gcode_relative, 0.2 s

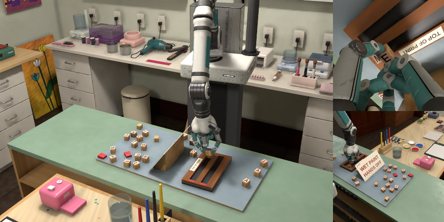R 540 139 76, 2 13 -99, -10 -99 -13, 18, tips 0 -26 148, -14 4 119, 7 11 148, -7 10 148, 20 7 92. Base. Camera 1795 496 927, -82 -34 -46, -37 93 -4

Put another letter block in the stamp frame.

G91 G1 X-2.8 Y-3.1 Z-1.2 A0.0 B0.0 C0.0 S3.2
